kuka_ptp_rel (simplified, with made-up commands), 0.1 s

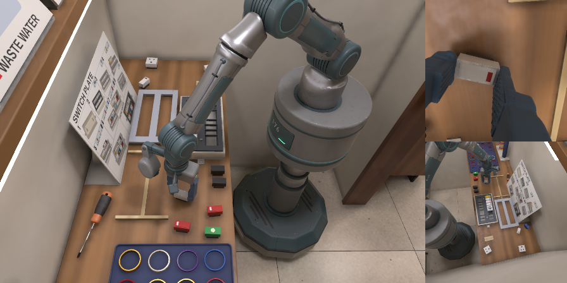R joints -12 47 94 -7 37 153, 624 111 886, 5 -7 -100, 71 -70 8, 44. Torso joints 226. Base. Camera 766 616 1731, -30 -57 -76, -91 42 4

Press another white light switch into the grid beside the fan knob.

PTP_REL {A1 0.21, A2 -0.88, A3 0.50, A4 0.06, A5 0.37, A6 -0.31}
GRIP(33.7)
